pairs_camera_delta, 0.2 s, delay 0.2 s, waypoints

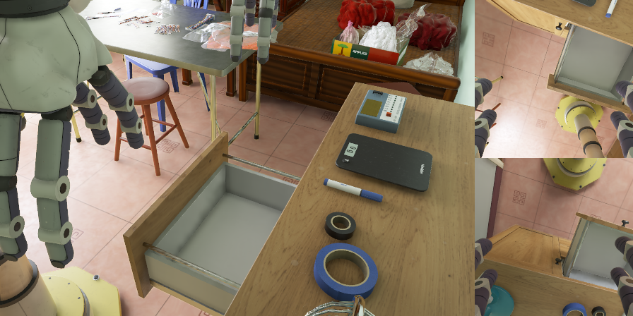R -215 32 527, -1 79 61, 16 -60 78, 202, tips 30 -117 235, 29 116 235, -29 116 235, -29 -116 235. L 44 -300 906, -1 79 61, -16 60 -78, 202, tips 30 117 235, 29 -117 234, -29 -117 234, -29 117 234. Camera 1403, 1 -79 -61

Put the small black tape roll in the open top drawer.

L: position x=+0 y=+5 z=+4 rotation rx=-2.5 ry=+0.5 rz=-1.5 grip=-17 thumb thumb_x=+0 thumb_y=-12 thumb_z=+0 index index_x=+0 index_y=+12 index_z=+0 middle middle_x=+0 middle_y=+12 middle_z=+0 ring ring_x=+0 ring_y=-12 ring_z=+0
